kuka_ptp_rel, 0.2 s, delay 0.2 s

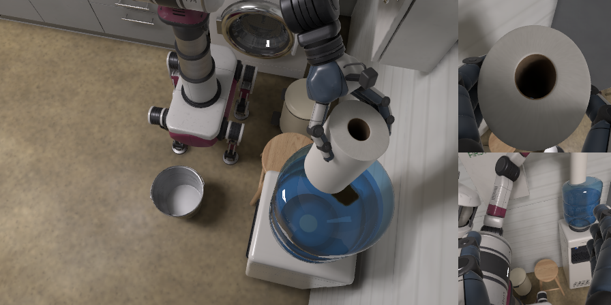R joints 164 69 60 115 3 -51 52, 314 -129 1596, 4 99 -16, 99 -6 -14, 126, tips 0 -75 145, 23 74 147, 0 74 147, -23 74 147. L joints 151 36 49 54 90 83 -46, 616 526 1594, 57 51 -64, 67 -74 0, 88, tips 0 52 146, 23 -48 147, 0 -53 147, -23 -52 147. Torso joints 355. Camera 909 394 2211, -33 -11 -94, -22 97 -3

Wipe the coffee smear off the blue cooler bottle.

R: PTP_REL {A1 -0.03, A2 0.11, A3 -0.04, A4 -0.07, A5 -0.03, A6 -0.13, A7 -0.04}
L: PTP_REL {A1 -1.43, A2 1.02, A3 -0.07, A4 -3.23, A5 -0.08, A6 -1.73, A7 -3.28}
L: GRIP(73.1)
